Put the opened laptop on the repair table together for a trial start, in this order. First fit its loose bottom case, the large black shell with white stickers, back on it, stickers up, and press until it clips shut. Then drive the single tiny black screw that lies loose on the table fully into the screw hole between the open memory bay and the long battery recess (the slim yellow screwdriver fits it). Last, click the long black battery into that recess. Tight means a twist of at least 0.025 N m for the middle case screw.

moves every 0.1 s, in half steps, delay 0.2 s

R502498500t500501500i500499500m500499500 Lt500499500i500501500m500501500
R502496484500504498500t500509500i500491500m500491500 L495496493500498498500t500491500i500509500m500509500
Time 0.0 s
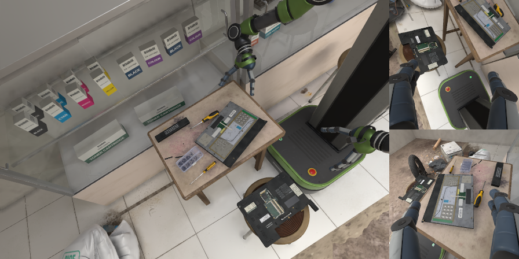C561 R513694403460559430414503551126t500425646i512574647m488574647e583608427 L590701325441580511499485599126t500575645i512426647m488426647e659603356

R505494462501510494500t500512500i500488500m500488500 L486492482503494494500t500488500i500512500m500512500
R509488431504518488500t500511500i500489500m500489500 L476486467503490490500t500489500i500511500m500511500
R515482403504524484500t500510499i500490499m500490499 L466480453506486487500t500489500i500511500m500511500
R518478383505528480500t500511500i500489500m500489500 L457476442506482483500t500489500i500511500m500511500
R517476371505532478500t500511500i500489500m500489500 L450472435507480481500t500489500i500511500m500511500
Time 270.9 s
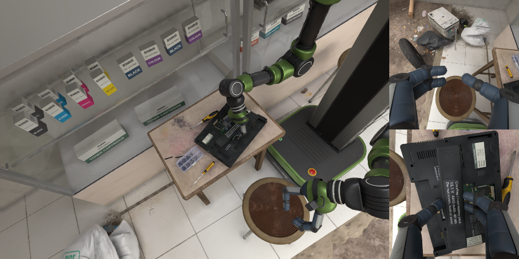C561 R509723364474596493432487572034t500473644i512524647m488524646e583687424 L538681267439571464449500586025t500522630i512480631m488480630e634687323

R587518481504492503500
R556528489503494504500
R529532496505498505500
R510524499
hold
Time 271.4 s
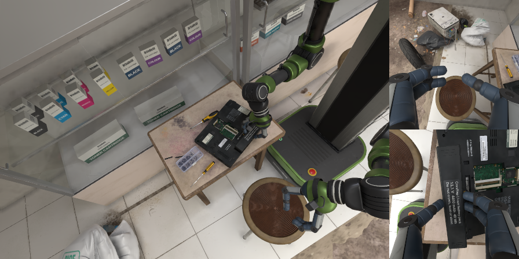C561 R526727360472596495429483568034t500473644i512524647m488524646e592687431 L538681267439571464449500586025t500522630i512480631m488480630e634687323

hold
hold
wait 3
R502506502
R502514502498500500500
R502514502
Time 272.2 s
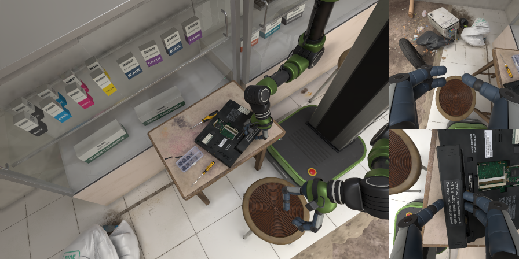C561 R526729360471596496429482568034t500473644i512524647m488524646e593687432 L538681267439571464449500586025t500522630i512480631m488480630e634687323

hold
hold
hold
hold
hold
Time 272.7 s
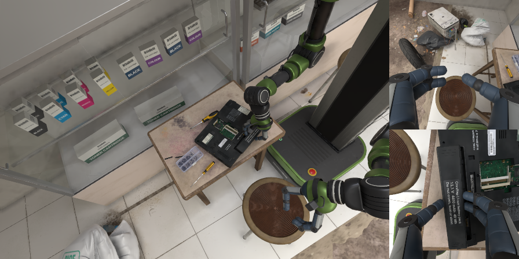C561 R526731360472596495429482568034t500473644i512524647m488524646e593687432 L538681267439571464449500586025t500522630i512480631m488480630e634687323

hold
R500498502
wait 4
R502500502
R502502502
R502506502
R502506502
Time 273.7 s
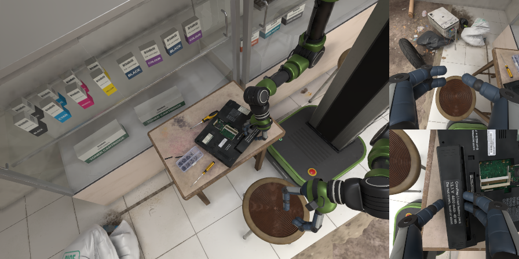C561 R526732361472596495429482568034t500473644i512524647m488524646e593687432 L538681267439571464449500586025t500522630i512480631m488480630e634687323

R502508500
R502508500
R502508500
R502506502
R502504502
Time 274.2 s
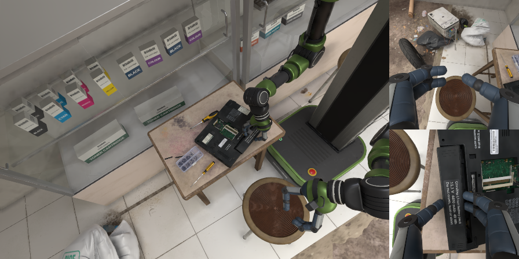C561 R526733360472596495429482568034t500473644i512524647m488524646e593687432 L538681267439571464449500586025t500522630i512480631m488480630e634687323

R502496502
hold
hold
hold
hold
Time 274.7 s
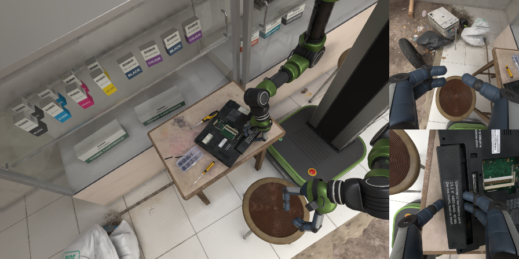C561 R526734360472596495429482568034t500473644i512524646m488524646e593687432 L538681267439571464449500586025t500522630i512480631m488480630e634687323

hold
R500500502t500511497i500490497m500491498
Rt500501500i500499500m500499500
Rt500499500i500501500m500501500
Rt500498500i500503500m500503500
Rt500498500i500504500m500505500
Rt500498500i500505500m500506500
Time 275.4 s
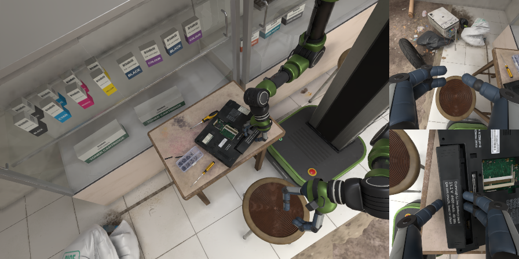C561 R526734361471596495429482568038t500470645i512525647m488524646e593687432 L539681267439571464449500586025t500522630i512480631m488480630e634687323

Rt500498500i500503500m500507501
R502498502i500502500m500508501
Rt500501500i500502500m500508501
Rm500509501
Ri500501500m500510501
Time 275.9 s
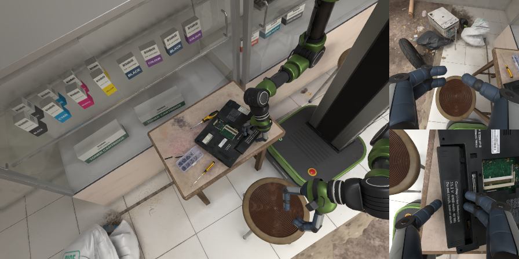C561 R526734360472596495429482568042t500468645i512529646m488525645e593687432 L538681267439571464449500586025t500522630i512480631m488480630e634687323

Rm500510501
Rm500511501
Rm500512502
hold
Rm500513502
hold
Rm500513501
Rm500514501
hold
Rm500514501
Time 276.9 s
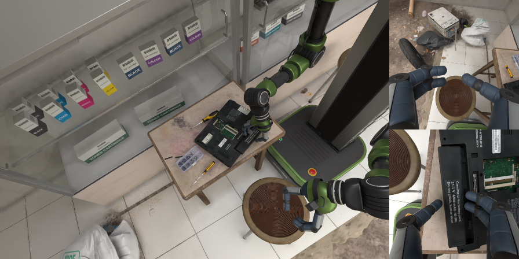C561 R526734360472596495429483568043t500469645i512530646m488527646e593687432 L539681267439571464449500586025t500522630i512480631m488480630e634687323

hold
R497498504502500502500
R499498504505498505500m500513502
R499498504511498510500
R501498504514498514500
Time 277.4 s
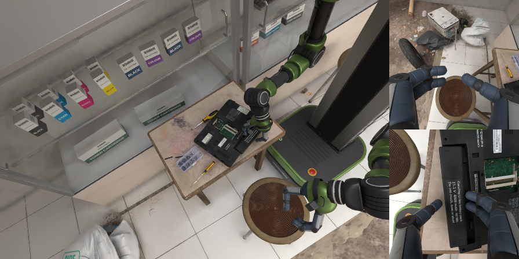C561 R526734361471596495429482568044t500469645i512530646m488530646e593687432 L539681267439571464449500586025t500522630i512480631m488480630e634687323

R501500504516500516500m500511501
R501500506514500514500m500510501
R501500506511500512500m500509501
R501498504m500508501
Ri500502500m500501500
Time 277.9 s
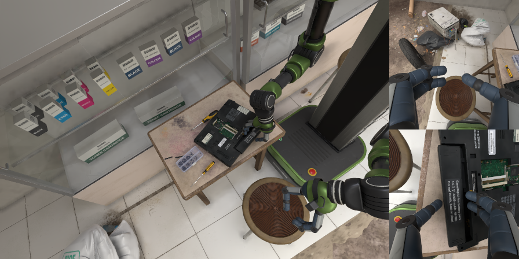C561 R526734361463593504431470565045t500469645i512530646m488533647e593687433 L539681267439571464449500586025t500522630i512480631m488480630e634687323

R502498500t500499500m500494499
Rm500492499
hold
hold
R499500504t500499500m500499500
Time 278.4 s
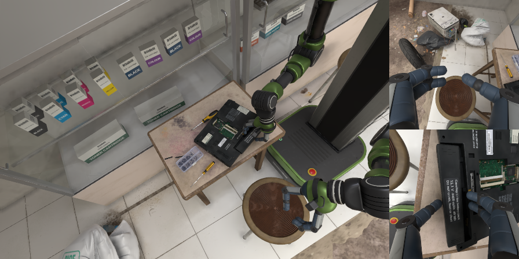C561 R526734362461592506431467565047t500468645i512532646m488533647e593687434 L538681267439571464449500586025t500522630i512480631m488480630e634687323

R495500505
R495498507
R493498507
R493498507
R493500507t500500501
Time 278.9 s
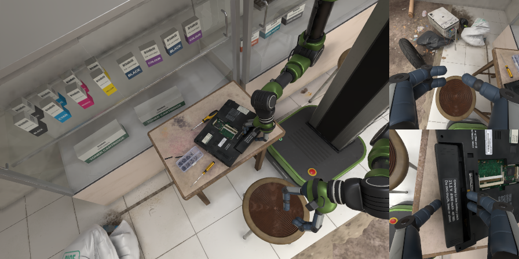C561 R526734362461592506431467565048t500466645i512532646m488532647e593687434 L539681267439571464449500586025t500522630i512480631m488480630e634687323

R493500507
R493500509t500501500
R493500509t500502500
R493500509t500502500
Rt500502500
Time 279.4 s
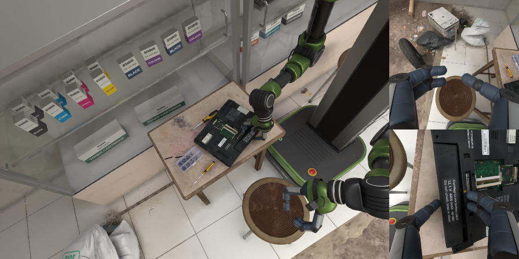C561 R524734364461592506431467565049t500466646i512532646m488532647e593687433 L538681267439571464449500586025t500522630i512480631m488480630e634687323

R497498504
hold
Rt500503500
hold
Rt500504499
hold
Rt500505499
hold
Rt500505499
hold
Rt500506499
R502494500t500497500i500509500m500508500
R504484497t500489500i500514500m500513500
R507464495t500487500
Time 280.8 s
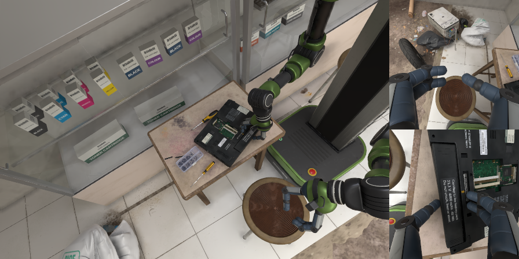C561 R523733364461592506431467565051t500465645i512533647m488533647e593687433 L538681267439571464449500586025t500522630i512480631m488480630e634687323

R504440497498500500500t500490500
R496422501492500501500t500496500
R481416509481500506500
R467418518471500508500m500501500
R461426523462500511500
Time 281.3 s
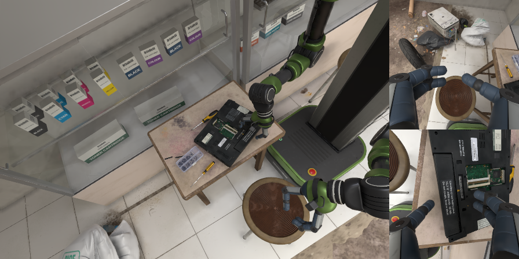C561 R523724364461592503431469565075t500453646i512545646m488545647e593687433 L538681267439571464449500586025t500522630i512480631m488480630e634687323

R456432524458500513500
R456438524458502513500
R454440524458502513500
R455442522458502513500
R459446523460502513500
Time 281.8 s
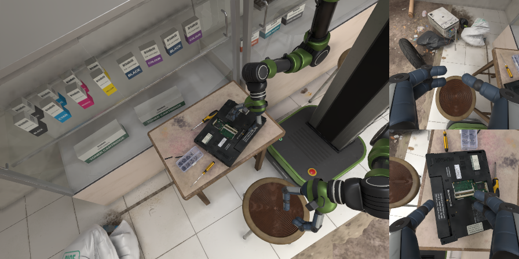C561 R514708368454586476433484573075t500453646i512545646m488545647e599686433 L539681267439571464449500586025t500522630i512480631m488480630e634687323

R461450521464502513500
R467456518470500510500
R474464515477500509500
R481474509483500506500
hold
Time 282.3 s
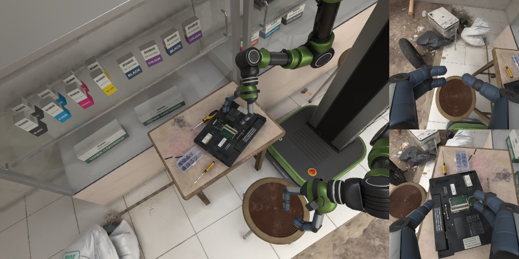C561 R506698371448575458434497575075t500453646i512545646m488545647e602686431 L538681267439571464449500586025t500522630i512480631m488480630e634687323

hold
R500498502498500502500
R502498502
hold
hold
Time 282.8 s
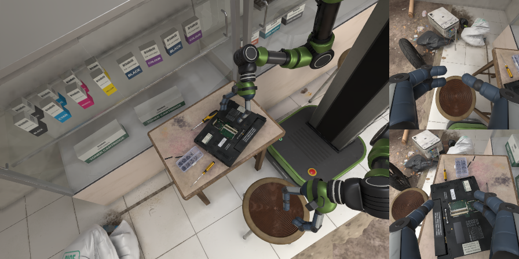C561 R504696372447571454434500575075t500453646i512545646m488545647e602686430 L538681267439571464449500586025t500522630i512480631m488480630e634687323

hold
hold
hold
hold
hold
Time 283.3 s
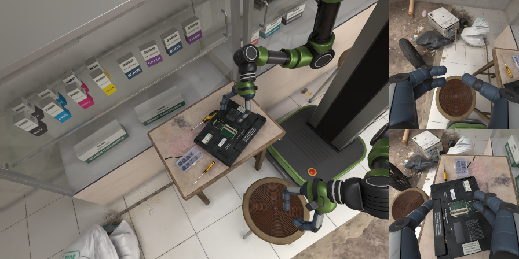C561 R504696372446571454434500575075t500453646i512545646m488545647e602686430 L538681267439571464449500586025t500522630i512480631m488480630e634687323

hold
hold
hold
hold
hold
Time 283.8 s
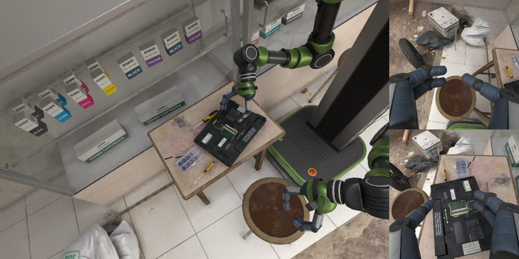C561 R504696372446571454434500575075t500453646i512545646m488545647e602686430 L538681267439571464449500586025t500522630i512480631m488480630e634687323

done
